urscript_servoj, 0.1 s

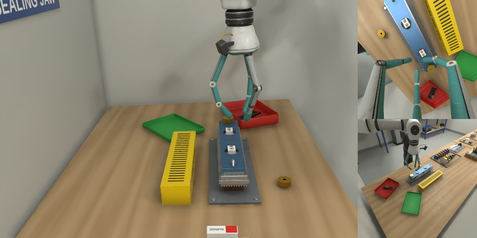R joints 83 62 -87 124 84 -89 119, 485 -265 109, 0 0 -100, 54 -84 0, 36, tips 0 -24 200, 21 13 200, -22 11 200. Torso joints 413. Base. Camera 508 583 429, 13 -92 -36, -99 -12 -7
servoj([1.4472, 1.0861, -1.5267, 2.1716, 1.4706, -1.5479, 2.0819])
rq_move(202)
set_thumb([0.000, -0.024, 0.200])
set_index([0.021, 0.013, 0.200])
set_middle([-0.022, 0.011, 0.200])
set_torso([0.413])
set_base([0.000, 0.000, 0.0000])

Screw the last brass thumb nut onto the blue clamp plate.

servoj([1.4382, 1.0555, -1.5295, 2.2409, 1.4583, -1.5523, 1.5793])
rq_move(201)
set_middle([-0.022, 0.013, 0.200])
